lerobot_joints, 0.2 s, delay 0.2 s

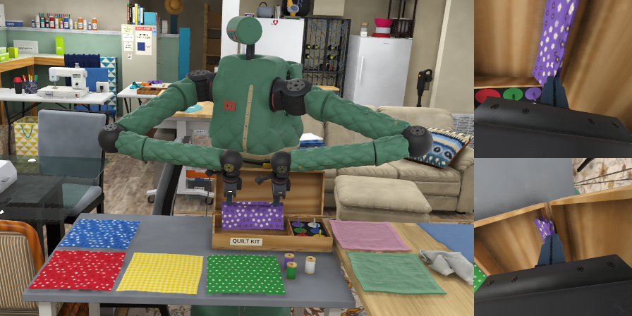R joints 72 16 -96 117 -90 94 -14, 434 110 134, -33 -17 -93, -83 -42 38, 2. L joints 57 76 -87 143 84 -78 2, 348 279 135, -34 -17 -93, -83 -42 38, 2. Torso joints 774. Base. Camera 2055 880 836, -87 -40 -28, -43 90 5
{"right_j1.pos": 71.9, "right_j2.pos": 15.6, "right_j3.pos": -96.4, "right_j4.pos": 117.1, "right_j5.pos": -89.7, "right_j6.pos": 93.5, "right_j7.pos": -13.8, "right_grip.pos": 2, "left_j1.pos": 57.2, "left_j2.pos": 75.8, "left_j3.pos": -87.1, "left_j4.pos": 143.4, "left_j5.pos": 83.7, "left_j6.pos": -77.8, "left_j7.pos": 2.5, "left_grip.pos": 2, "t1.pos": 774.0, "forward.pos": 0.0, "left.pos": 0.0, "turn_left.pos": 0.0}

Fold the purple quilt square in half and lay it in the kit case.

{"right_j1.pos": 71.6, "right_j2.pos": 14.8, "right_j3.pos": -96.8, "right_j4.pos": 114.2, "right_j5.pos": -90.6, "right_j6.pos": 93.2, "right_j7.pos": -15.9, "right_grip.pos": 2, "left_j1.pos": 56.8, "left_j2.pos": 75.7, "left_j3.pos": -87.0, "left_j4.pos": 140.8, "left_j5.pos": 83.5, "left_j6.pos": -77.3, "left_j7.pos": 0.0, "left_grip.pos": 4, "t1.pos": 774.0, "forward.pos": 0.0, "left.pos": 0.0, "turn_left.pos": 0.0}
